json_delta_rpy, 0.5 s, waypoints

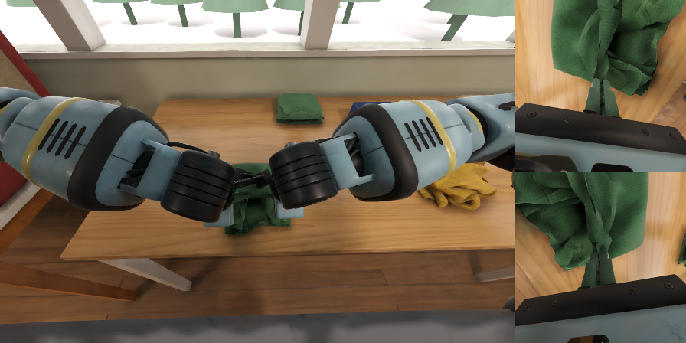R 449 -62 66, 46 0 -89, 89 3 46, 4. L 437 64 67, 47 0 -88, -88 -4 -47, 4. Base. Head -1 50. Camera 217 -2 422, 65 -2 -76, -2 -100 0

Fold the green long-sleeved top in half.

{"right": {"position": {"x": -12.3, "y": -0.4, "z": -18.0}, "rotation": {"roll": -0.4, "pitch": -2.2, "yaw": 0.0}, "grip": 0.00}, "left": {"position": {"x": -13.3, "y": -0.5, "z": -18.2}, "rotation": {"roll": 0.0, "pitch": -2.1, "yaw": 0.0}, "grip": 0.00}, "base": {"forward": -0.1, "left": 0.0, "turn_left": 0.0}}
